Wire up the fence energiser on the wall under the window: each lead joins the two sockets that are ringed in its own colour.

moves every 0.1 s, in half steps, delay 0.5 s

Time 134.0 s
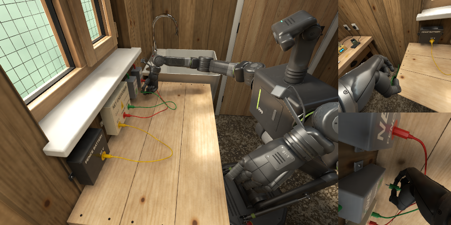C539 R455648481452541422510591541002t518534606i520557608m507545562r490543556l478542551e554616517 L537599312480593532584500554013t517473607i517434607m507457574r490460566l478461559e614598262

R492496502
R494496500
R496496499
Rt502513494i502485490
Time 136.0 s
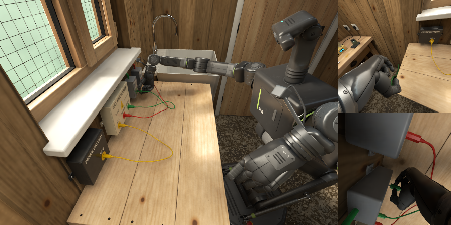C539 R449647482453541422511590541001t516535605i518557607m507545562r490543556l478542551e547615511 L537599312480592532584500554013t517473607i517434607m507457574r490460566l478461559e613598262

hold
R487490500
hold
Rt505519489i505480487
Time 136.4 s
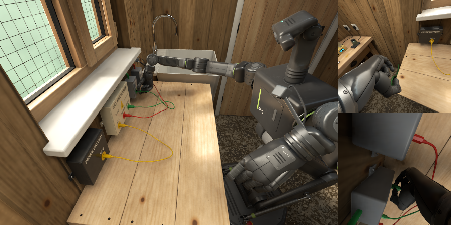C539 R447647482453542422512590541001t516536605i518558607m507545562r490543556l478542551e545615509 L537599312479592532584500554013t517473607i517434607m507457574r490460566l478461559e614598262

R496494499t502507497i502492497
R504496499t500499500i500499500
R510498499t500498500i500500499
R516498497t500498500i500500499
R528496497t500498500i500501499
R543492503t500494501i499506500m500499502r500499501l500499501
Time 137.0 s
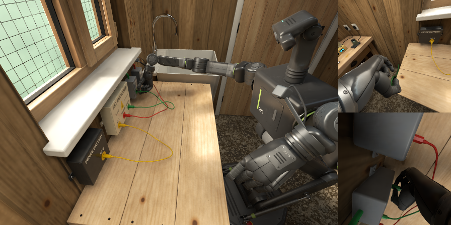C539 R447647482452541422511590541001t515536605i518559608m507545562r490543556l478542551e545615509 L537599312479592532584500554013t517473607i517434607m507457574r490460566l478461559e614598262

R551486515t500488500i498512499m500498506r500499502l501497503
R555482527t501489501i498513499m500498507r500498506l501497504
R561472527i499507500m500499507r500499504l500499504e552482544
R570462522m500500506r500497504l500500503
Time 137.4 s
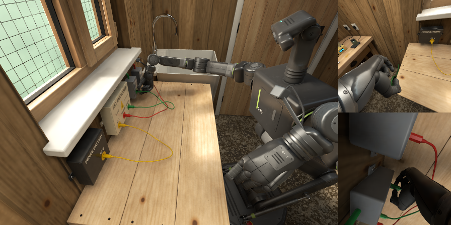C539 R449647481452541422510591541005t515533605i518561608m507545562r490543556l478542551e548616512 L536599312480593532584500554013t517473607i517434607m507457574r490460566l478461559e614598262

R583444511t501500500r500498503l500500502
R592432500i500499500m500500503r500499503
R599422489r500500502l500500502
R598418483r500500502
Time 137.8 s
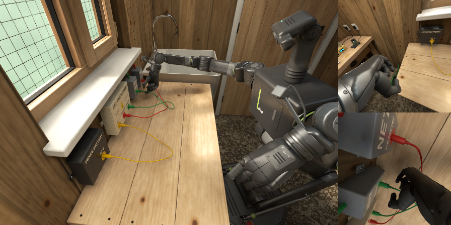C539 R459644485452541422510591541022t515521606i516574607m507543569r490541560l478539555e557615520 L537599312480592532584500554013t517473607i517434607m507457574r490460566l478461559e614598262

R586424481r500500502
R573434479r500501501l501500502
R559444481r500501501
R548456485
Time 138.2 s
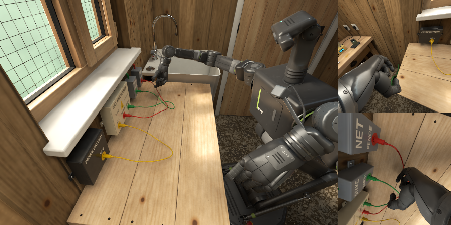C539 R476633486452541422510590541022t516521606i517573608m507543574r490539564l478539557e571609528 L537599312480593532584500554013t517473607i517434607m507457574r490460566l478461559e614598262

R529472491
R513488496500498500500
R501496497
hold
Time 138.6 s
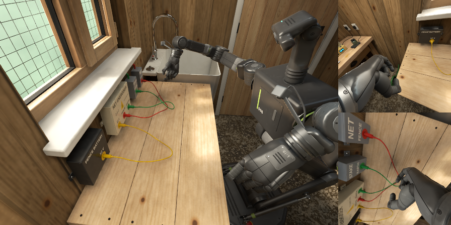C539 R490620482452541423510590541022t516521606i517573608m507543574r490540565l479539559e580605532 L537599312480593532584500554013t517473607i517434607m507457574r490460566l478461559e613598262

hold
hold
hold
hold
